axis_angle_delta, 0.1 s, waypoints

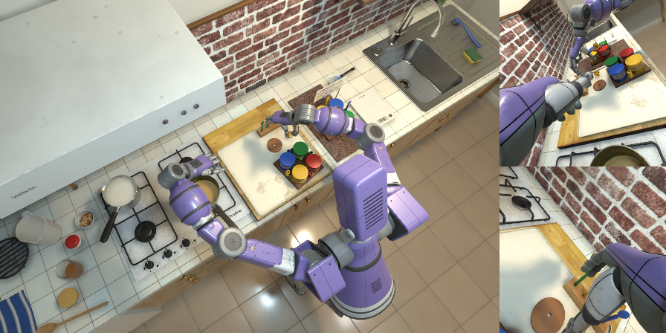R 631 -60 181, -1 1 -100, 90 43 0, 92, tips 15 -7 125, 23 100 125, 6 100 125, -10 40 66. L 558 333 299, 0 -10 -100, -31 95 -9, 0, tips 65 -95 80, 23 -80 105, 5 -84 111, -13 -79 106. Base. Camera 96 435 1411, 33 -21 -92, -53 -85 1

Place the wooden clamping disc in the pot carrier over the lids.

right position: 0.1 -0.1 -8.5; rotation: 0.02 -0.11 0.99 4.5; gripper: 9.2; thumb: 0.0 0.0 0.0; index: 0.0 0.0 0.0; middle: 0.0 0.1 0.0; ring: 0.0 0.1 0.0
left position: 0.0 0.0 0.0; rotation: -0.61 0.66 0.44 0.2; thumb: 0.0 0.0 0.0; index: 0.0 -0.1 0.0; middle: 0.0 -0.1 0.0; ring: 0.0 0.0 0.0
base: 0.0 -0.1 0.0
